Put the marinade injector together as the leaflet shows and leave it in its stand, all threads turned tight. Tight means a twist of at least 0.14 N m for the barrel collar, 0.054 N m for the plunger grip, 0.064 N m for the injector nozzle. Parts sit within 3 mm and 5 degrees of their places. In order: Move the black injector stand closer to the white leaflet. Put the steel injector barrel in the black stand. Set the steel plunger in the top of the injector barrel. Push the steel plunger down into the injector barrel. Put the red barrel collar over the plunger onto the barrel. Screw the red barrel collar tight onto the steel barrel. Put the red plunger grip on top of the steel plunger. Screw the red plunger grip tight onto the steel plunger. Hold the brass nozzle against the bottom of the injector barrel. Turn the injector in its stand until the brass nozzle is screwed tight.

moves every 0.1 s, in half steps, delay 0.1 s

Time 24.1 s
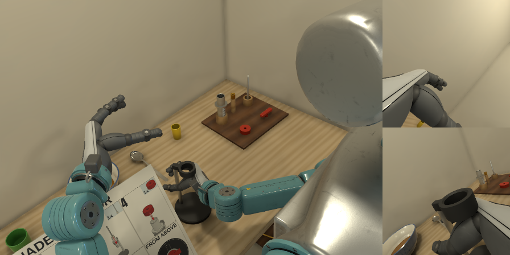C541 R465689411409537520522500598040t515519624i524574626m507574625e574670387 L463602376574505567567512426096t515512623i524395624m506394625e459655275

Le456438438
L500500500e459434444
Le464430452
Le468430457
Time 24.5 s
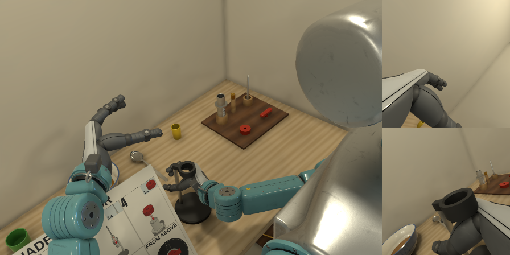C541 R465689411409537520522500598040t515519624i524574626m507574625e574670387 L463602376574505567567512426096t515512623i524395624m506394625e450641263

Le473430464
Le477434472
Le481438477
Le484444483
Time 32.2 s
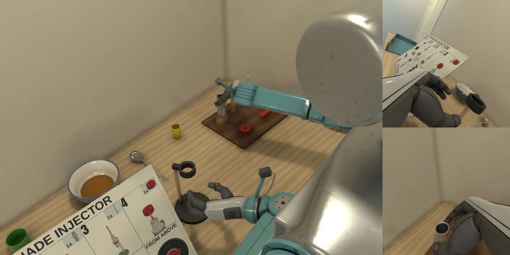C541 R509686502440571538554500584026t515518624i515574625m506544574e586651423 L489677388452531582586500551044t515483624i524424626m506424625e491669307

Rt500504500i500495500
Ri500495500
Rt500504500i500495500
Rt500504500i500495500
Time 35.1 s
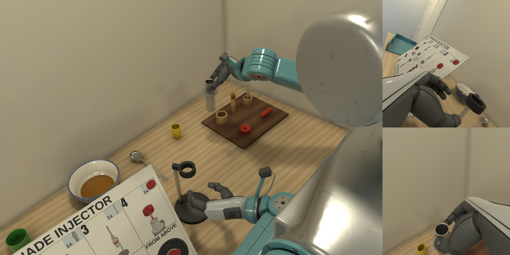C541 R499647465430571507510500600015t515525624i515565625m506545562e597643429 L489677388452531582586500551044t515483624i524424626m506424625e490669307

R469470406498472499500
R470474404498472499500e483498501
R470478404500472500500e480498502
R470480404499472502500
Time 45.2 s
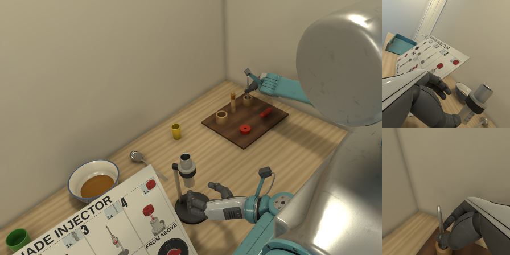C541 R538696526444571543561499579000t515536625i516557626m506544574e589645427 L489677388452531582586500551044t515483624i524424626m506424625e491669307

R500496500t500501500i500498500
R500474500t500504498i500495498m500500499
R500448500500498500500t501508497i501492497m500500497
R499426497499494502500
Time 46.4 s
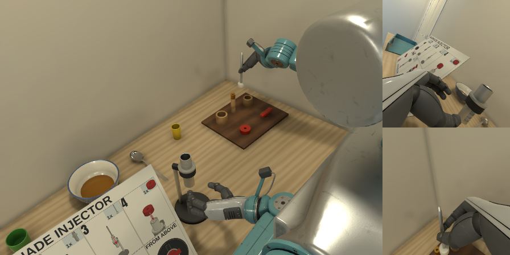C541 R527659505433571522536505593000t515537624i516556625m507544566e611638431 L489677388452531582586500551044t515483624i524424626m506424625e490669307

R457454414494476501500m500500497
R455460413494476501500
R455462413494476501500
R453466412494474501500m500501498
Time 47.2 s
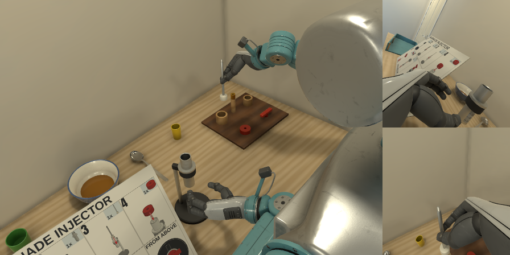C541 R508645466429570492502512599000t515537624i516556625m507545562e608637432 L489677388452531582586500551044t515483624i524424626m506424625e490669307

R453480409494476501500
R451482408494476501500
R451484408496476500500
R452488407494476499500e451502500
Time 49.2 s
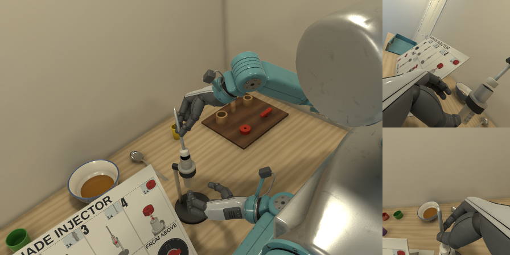C541 R479641408445569453454522586000t515537624i516556625m507545562e577641428 L489677388452531582586500551044t515483624i524424626m506424625e490669307

hold
hold
R499504497
R500506496
R500508496
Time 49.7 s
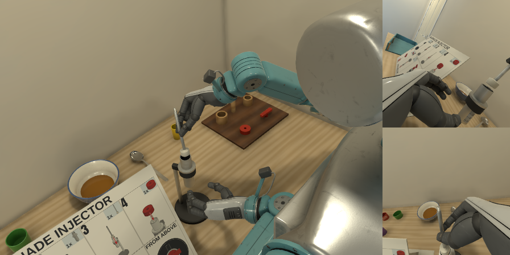C541 R479641408445569453454522586000t515537624i516556625m507545562e577642427 L489677388452531582586500551044t515483624i524424626m506424625e490669307

R498508499
R499506502
R498502503
R499500506
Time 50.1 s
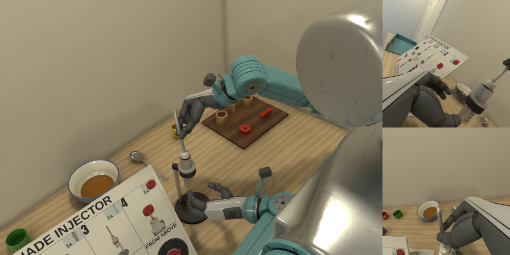C541 R479642408445569453454522586000t515537624i516556625m507545562e578642427 L489677388452531582586500551044t515483624i524424626m506424625e491669307

R497500505
R500502500503500502500
R503502495509500505500
R507504488516502508500
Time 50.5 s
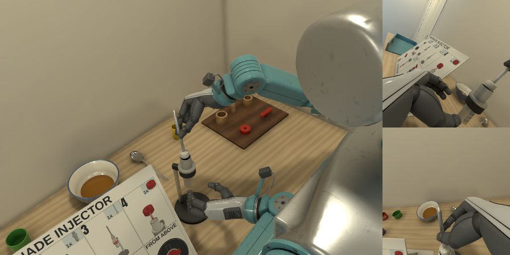C541 R479643409444569454454521586000t515537624i516556625m507545562e578643427 L489677388452531582586500551044t515483624i524424626m506424625e490669307

R508504484520502510500
R509504482520500510500
R508504484517498511500
R506504490510500506500
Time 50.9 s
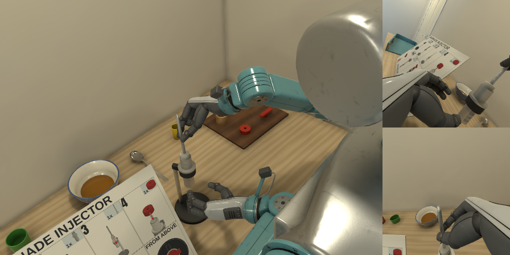C541 R480643406439570464454505588000t515537624i516556625m507545562e581645426 L489677388452531582586500551044t515483624i524424626m506424625e491669307

R502502497503500502500
hold
hold
Rt501506498i501494498
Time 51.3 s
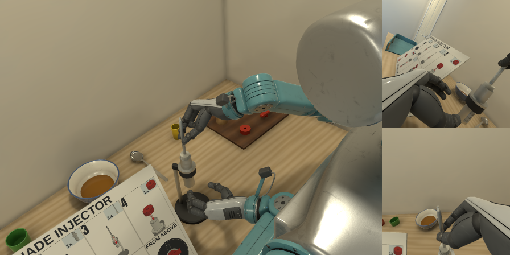C541 R481644405438570466453502588000t515537624i516556625m507545562e581646426 L489677388452531582586500551044t515483624i524424626m506424625e490669307

Rt500502499i500498499
Rt500499500i500501500
Rt500499500i500502500
Rt500498500i500502500
Rt500498500i500503500
Rt500494500i499506500m500500502
R500500500t500490500i499511500
Rm500499507
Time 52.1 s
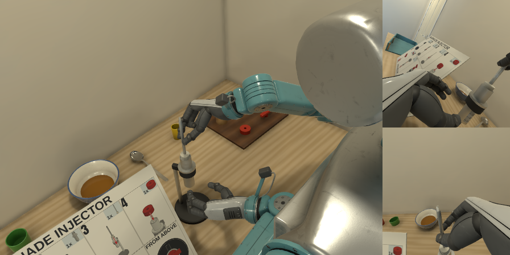C541 R481644405438570466453502588006t515532624i516561625m507545563e581646426 L489677388452531582586500551044t515483624i524424626m506424625e490669307

Rt500494500m500497506
Rm500499507
Ri500501500m499501504
Rm499501504
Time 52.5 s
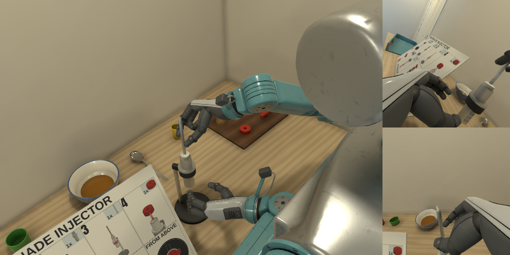C541 R481644405438570466453502588016t515525624i515569625m507543571e581646426 L489677388452531582586500551044t515483624i524424626m506424625e490669307

hold
Rm500500502
R502498501
R503496502
R507482504
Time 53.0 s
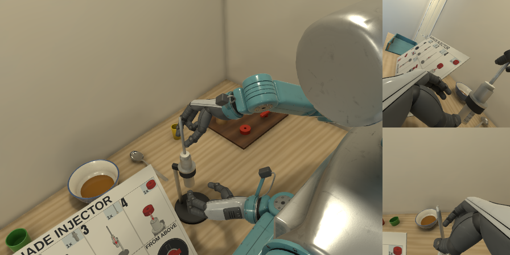C541 R481643405438570466453502588017t515524624i515570625m506544574e581646426 L489677388452531582586500551044t515483624i524424626m506424625e490669307

R512466507
R511454505
R506454501
R500470500
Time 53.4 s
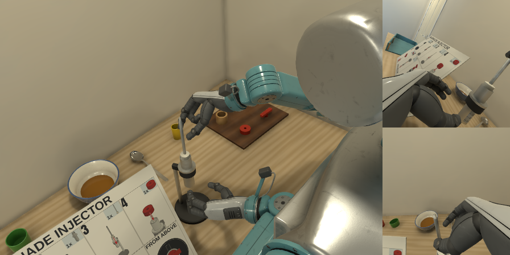C541 R483636406437570466453502588017t515524624i515570625m506544574e580642428 L489677388452531582586500551044t515483624i524424626m506424625e490669307

hold
hold
hold
Rt504502500i500504500m500500501
Rt527513498i500524499m499502517
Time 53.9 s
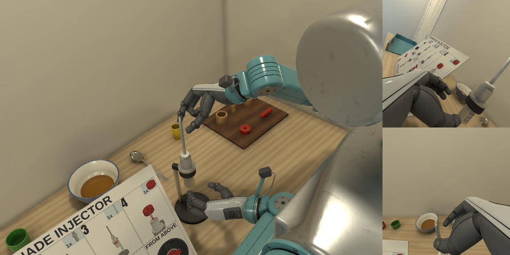C541 R483634406438570466453502588017t515524624i515570625m506544574e579641428 L489677388452531582586500551044t515483624i524424626m506424625e491669307

Rt547534486i503549491m498527545
Rt548552469i508562477m497578545
Rt523561457i509550473m499600516
Rt497551460i509526481m500584483
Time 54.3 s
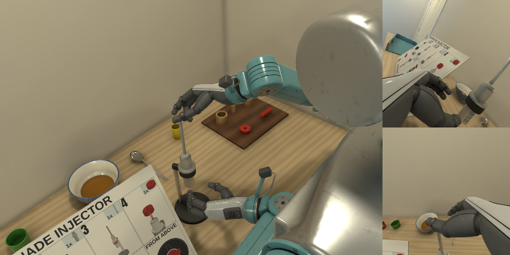C541 R483634406438570466453502588025t561552614i518616618m504569619e579641428 L489677388452531582586500551044t515483624i524424626m506424625e491669307

Rt486531475i505509491m501542476
Rt489513490i503503496
Rt493505497i501502497
R497498501508502495500
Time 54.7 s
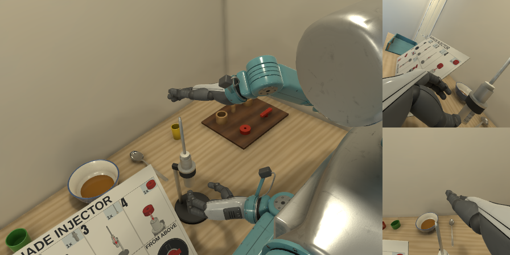C541 R483634406438570466453502588030t559602574i527642599m504652603e579641428 L489677388452531582586500551044t515483624i524424626m506424625e490669307

R492492502520508487500t498501500
R483494504534510476500t499500501e439454504
R478500505544512471500e429446501
R476508509549512469500e429448494
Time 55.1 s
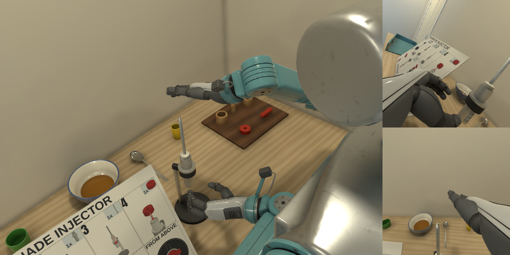C541 R481633408445582482458491590029t556604574i527643597m504653602e568633429 L489677388452531582586500551044t515483624i524424626m506424625e491669307

R477512507551508471500e435454488
R478516505553506472500e442458483
R481520505553504472500
R483518504548500476500
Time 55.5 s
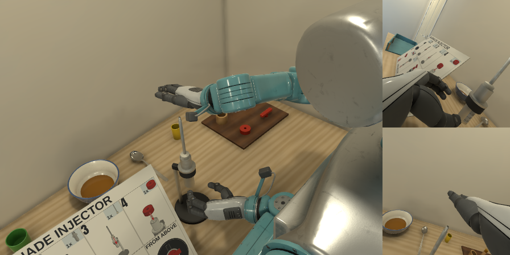C541 R477637410464591519459467585029t555604574i527643597m504653602e555625425 L489677388452531582586500551044t515483624i524424626m506424625e491669307

R490516501538498481500
R496512500523498489500
R498506499510500495500
hold
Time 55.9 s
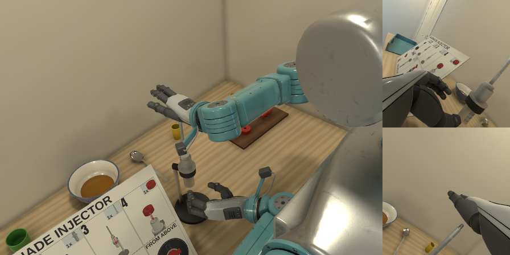C541 R475640411475588540453453575029t555604574i527643597m504653602e551622423 L489677388452531582586500551044t515483624i524424626m506424625e491669307

hold
hold
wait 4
R498516499
R498528499500498500500
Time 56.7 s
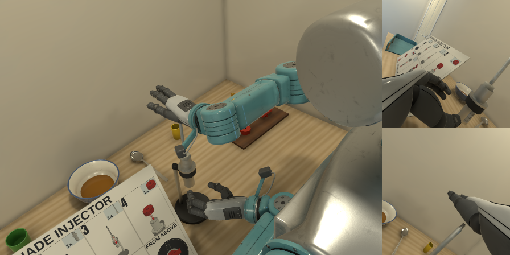C541 R475640411475588540453453575029t555604574i527643597m504653602e551623423 L489677388452531582586500551044t515483624i524424626m506424625e490669307

R498532499
R498528499
R499528502e504508500
R500532500e504510500
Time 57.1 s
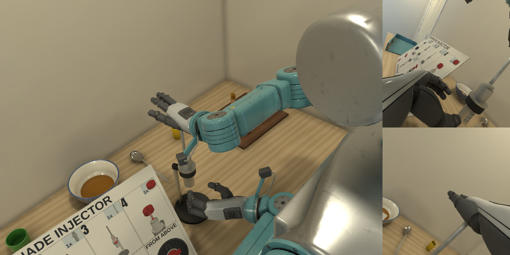C541 R475646411475588540453453574029t555604574i527643597m504653602e552626423 L489677388452531582586500551044t515483624i524424626m506424625e490669307

R500540500498500499500e506516499
R499552502e508524495
R501558503e510526495
R501558503e510526495
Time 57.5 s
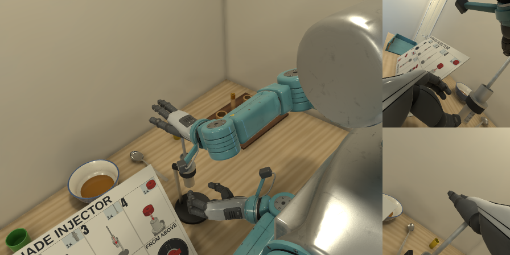C541 R475653411475588539453453575029t555604574i527643597m504653602e554629422 L489677388452531582586500551044t515483624i524424626m506424625e490669307

R501560503e509526494
R501560503e509526494
R502560501e510526492
R502560501e508524491
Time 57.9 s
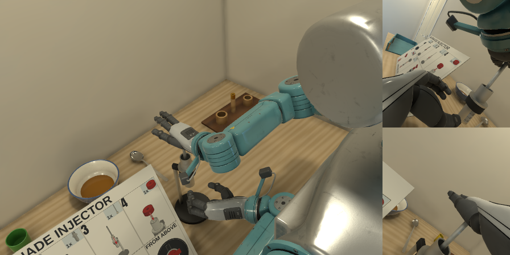C541 R475661411475589539453454575029t555604574i527643597m504653602e555632421 L489677388452531582586500551044t515483624i524424626m506424625e490669307

R502552501
R501544503
R499538502
R502534501
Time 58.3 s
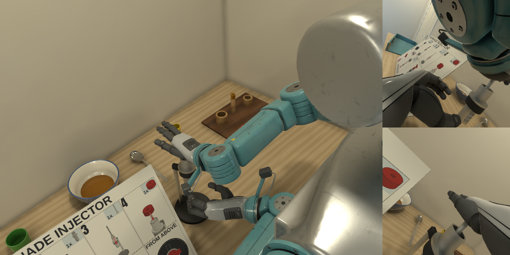C541 R475670411475589539453454575029t555604574i527643597m504653602e556637419 L489677388452531582586500551044t515483624i524424626m506424625e490669307

R502524501
hold
hold
R501486503
